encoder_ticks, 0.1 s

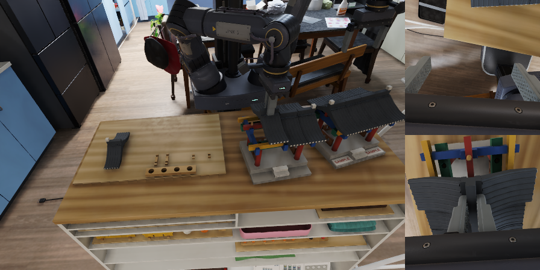R joints -9 48 37 62 -42 92 134, 537 -27 224, 0 0 -100, -100 1 0, 11. L joints 1 -5 -10 94 -20 87 -10, 340 372 287, 0 0 -100, 0 -100 0, 110. Torso joints 541. Base. Camera 1066 -274 650, -73 5 -68, 14 99 -8
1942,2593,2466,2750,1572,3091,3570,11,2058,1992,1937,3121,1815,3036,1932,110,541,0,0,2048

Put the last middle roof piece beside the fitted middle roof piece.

1941,2596,2465,2752,1571,3088,3572,0,2058,1992,1937,3121,1815,3036,1932,110,541,0,0,2048
